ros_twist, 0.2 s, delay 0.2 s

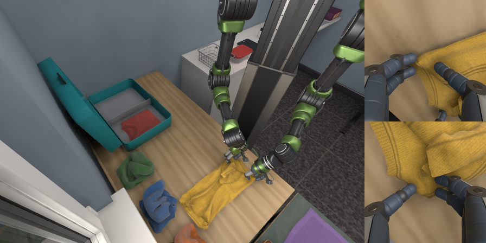R 316 -2 19, 5 -5 -100, 74 -67 7, 27, tips 0 -22 145, 12 23 147, -12 22 146. L 370 126 19, 2 -2 -100, 58 -81 3, 27, tips 0 22 145, 12 -21 146, -12 -22 146. Base. Camera 909 -42 942, -58 -27 -77, -46 89 3

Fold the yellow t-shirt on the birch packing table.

right_twist: {linear: {x: 0.009, y: -0.008, z: 0.000}, angular: {x: 0.00, y: 0.00, z: 0.00}}
right_gripper: {position: 0.000}
right_thumb: {thumb_x: 0.000, thumb_y: 0.042, thumb_z: -0.025}
right_index: {index_x: 0.000, index_y: -0.042, index_z: -0.017}
right_middle: {middle_x: 0.000, middle_y: -0.046, middle_z: -0.017}
left_twist: {linear: {x: 0.009, y: -0.008, z: 0.000}, angular: {x: 0.00, y: 0.00, z: 0.00}}
left_gripper: {position: 0.000}
left_thumb: {thumb_x: 0.000, thumb_y: -0.033, thumb_z: -0.019}
left_index: {index_x: 0.000, index_y: 0.039, index_z: -0.014}
left_middle: {middle_x: 0.000, middle_y: 0.040, middle_z: -0.015}
cmd_vel: {linear: {x: 0.000, y: 0.000}, angular: {z: 0.00}}
